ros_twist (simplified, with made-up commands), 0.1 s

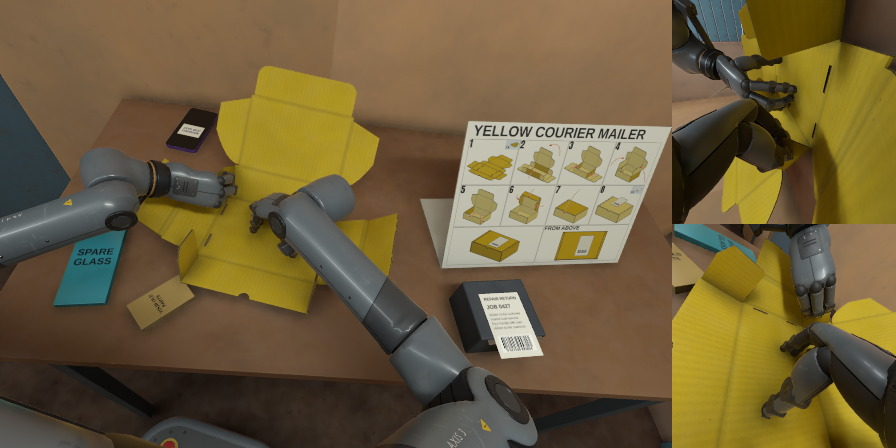R 527 -43 18, 1 1 -100, 40 92 1, 85, tips 16 -5 124, 28 95 127, 6 99 124, -17 100 121. L 583 94 55, 79 0 -62, 1 100 1, 0, tips 16 -38 123, 24 -52 125, 6 -51 123, -13 -50 121. Base. Camera 128 -215 654, 60 8 -80, 27 -96 11

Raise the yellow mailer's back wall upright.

right_twist: {linear: {x: 0.000, y: 0.000, z: 0.000}, angular: {x: 0.00, y: 0.00, z: 0.00}}
right_gripper: {position: 0.083}
right_thumb: {thumb_x: 0.000, thumb_y: -0.011, thumb_z: 0.005}
right_index: {index_x: 0.000, index_y: 0.000, index_z: 0.000}
right_middle: {middle_x: 0.000, middle_y: 0.000, middle_z: 0.000}
right_ring: {ring_x: 0.000, ring_y: 0.000, ring_z: 0.000}
left_twist: {linear: {x: -0.054, y: -0.006, z: -0.038}, angular: {x: -0.05, y: 0.70, z: -0.01}}
left_gripper: {position: 0.000}
left_thumb: {thumb_x: 0.013, thumb_y: 0.001, thumb_z: 0.003}
left_index: {index_x: 0.000, index_y: 0.000, index_z: 0.000}
left_middle: {middle_x: 0.000, middle_y: -0.007, middle_z: 0.015}
left_ring: {ring_x: -0.008, ring_y: -0.018, ring_z: 0.006}
cmd_vel: {linear: {x: 0.000, y: 0.000}, angular: {z: 0.00}}
